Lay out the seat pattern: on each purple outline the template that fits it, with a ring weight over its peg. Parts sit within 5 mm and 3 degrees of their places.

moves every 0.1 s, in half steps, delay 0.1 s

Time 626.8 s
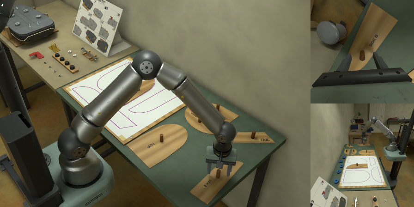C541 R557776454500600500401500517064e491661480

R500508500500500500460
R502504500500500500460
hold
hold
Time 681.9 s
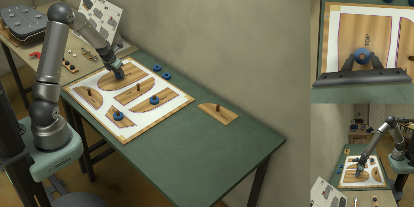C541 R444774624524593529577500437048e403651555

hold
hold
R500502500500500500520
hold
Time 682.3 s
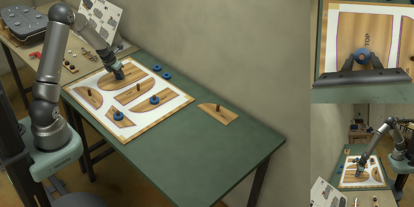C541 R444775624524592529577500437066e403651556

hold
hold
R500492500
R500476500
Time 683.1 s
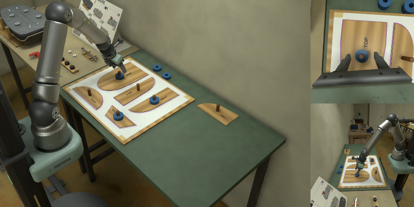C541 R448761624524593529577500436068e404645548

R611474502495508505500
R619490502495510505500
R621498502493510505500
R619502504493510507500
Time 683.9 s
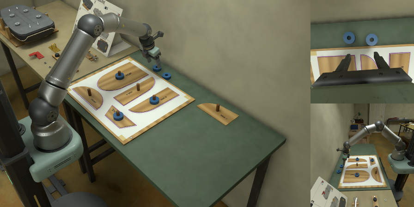C541 R499760625519597517567500425068e434665553

R572538503
R540542502500502500500
R516534502
hold
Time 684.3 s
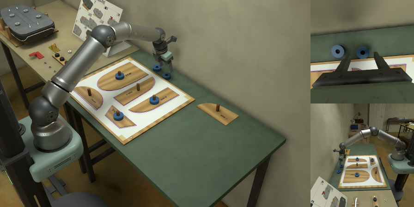C541 R509768626518597516565500424068e442676555

hold
hold
hold
R500522500
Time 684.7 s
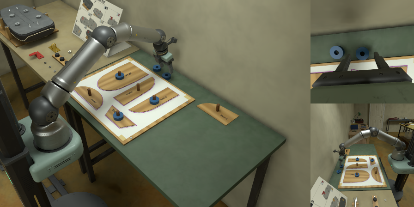C541 R509768626518597516565500424068e442676555

R498542500
R498550500
R500540500
R500526500
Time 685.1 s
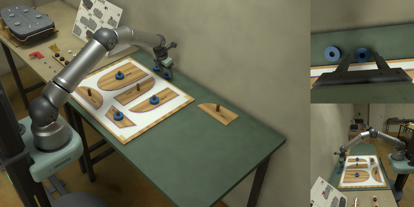C541 R509777626518597516565500424068e443680557

R500514500500500500460
R500504500500500500460
R500502500500500500460
R500502500500500500490
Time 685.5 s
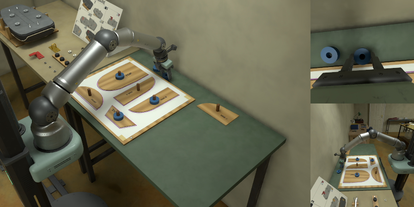C541 R509779626518597516565500424048e444681557

R500502500500500500490
R500502500500500500490
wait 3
R500482500
R498460498
R487428490
R471414477
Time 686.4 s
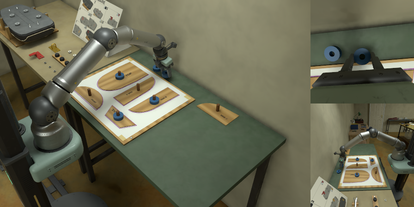C541 R508771625518597516565500424048e442676555

R442426455
R415456433
R401480420
R397492418
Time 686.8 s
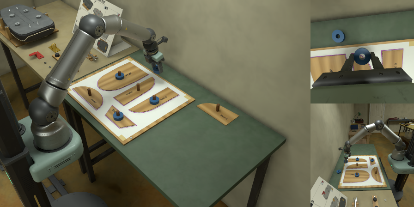C541 R491760612519597516565500424048e430655545

R404502423
R415506433
R437512450
R460516468
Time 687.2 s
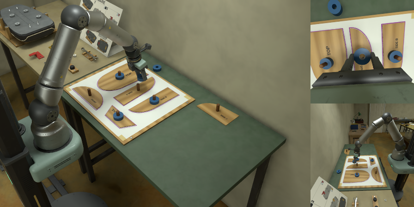C541 R473761597519597516565500424048e419643537

R480512485
R493504495
hold
hold
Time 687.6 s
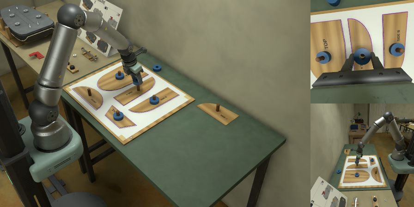C541 R471763595518597516565500424048e418643536

R502504500
R502512500
R500520500
R498526498
R500536498
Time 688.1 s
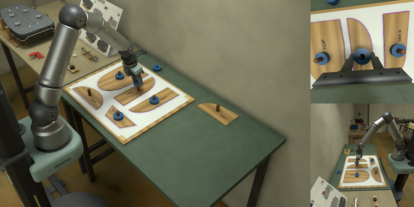C541 R471767595518597516565500424048e420645538

R500546500
R500540500
R500524500
R500508500
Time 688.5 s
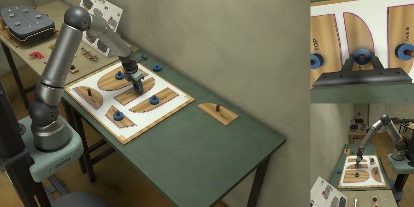C541 R471775595518597516565500424048e423648542

hold
hold
R500502500500500500520
hold
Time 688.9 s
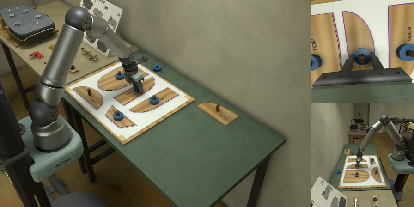C541 R471776595518597516565500424056e423649542

hold
hold
R500490500
R500472500
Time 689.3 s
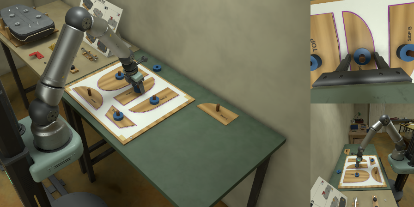C541 R471775595518597516565500424068e423648542

R501448504
R506426513
R520428541
R539450579
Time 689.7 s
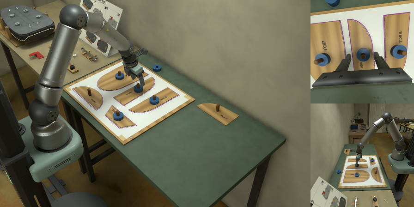C541 R473761599518597516565500424068e419644538

R553476605
R556492613
R556498613
R556504615
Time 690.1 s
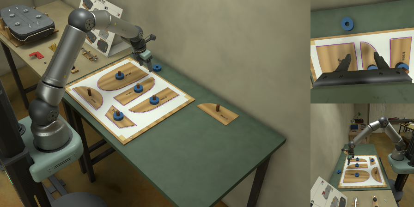C541 R485758623518597515565500424068e426657551

R555514607
R548528598
R535538574
R520546541
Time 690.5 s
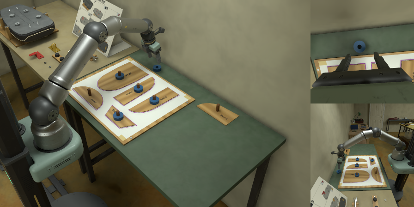C541 R495763644518597515565500424068e434680564

R510536516
R505516505
R502502502
hold
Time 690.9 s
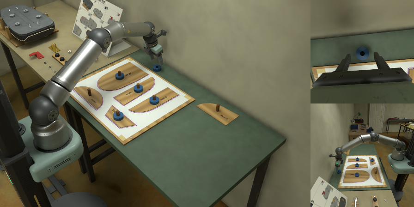C541 R496768646518597516565500424068e435685566

hold
hold
R500520500
R500542498
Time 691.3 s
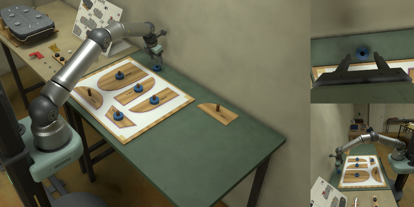C541 R496769646518597516565500424068e435685566

R500550498
R500540500
R500526500
R500514500500500500460
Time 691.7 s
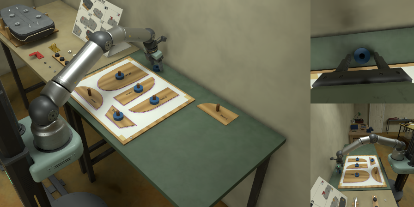C541 R496778646518597516565500424068e436689568

R500504500500500500460
R500502500500500500460
R500502500500500500490
R500502500500500500490
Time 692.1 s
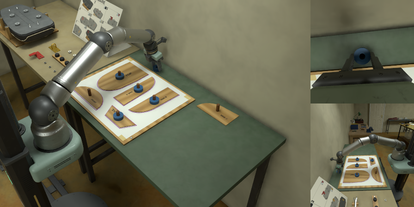C541 R496779646518597516565500424046e436689568

R500502500500500500490
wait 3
R500484500
R498460500
R487428492
R470414481
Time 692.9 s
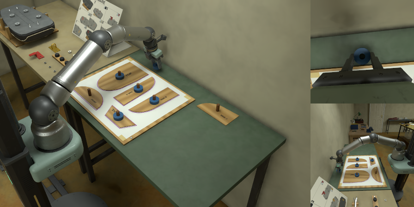C541 R495771645518597516565500424046e434684566

R439426461
R410454440
R393478430
R392492425
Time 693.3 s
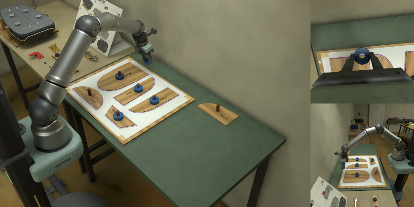C541 R477760633519597516565500424046e423660557

R390500425
R390500427
R390500427
R390498427
